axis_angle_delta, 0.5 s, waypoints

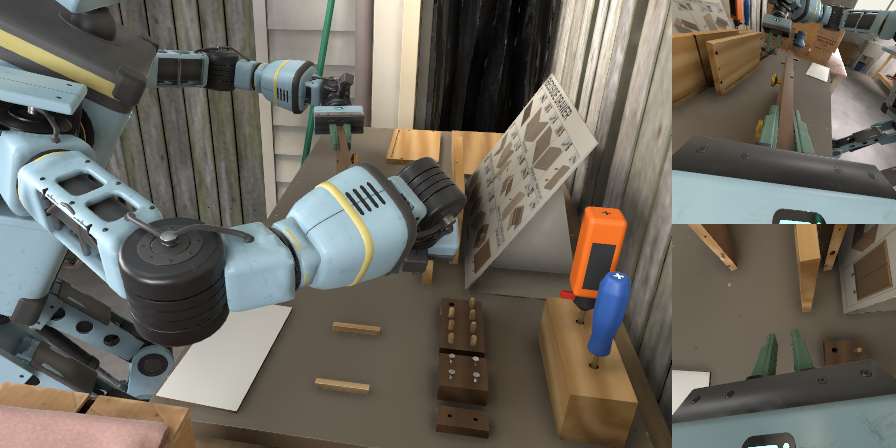R 572 -308 93, 10 56 -82, 97 -25 -5, 20. L 568 124 138, -14 -96 -25, -99 14 1, 15. Base. Camera 315 -1011 551, 18 87 -46, 98 -21 0

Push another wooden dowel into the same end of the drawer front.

right position: 3.5 -4.6 0.5; rotation: -0.96 0.25 -0.13 34.3
left position: 0.1 0.1 -0.1; rotation: 0.62 -0.52 0.58 0.6; gripper: 0.0
base: 0.0 0.0 0.0
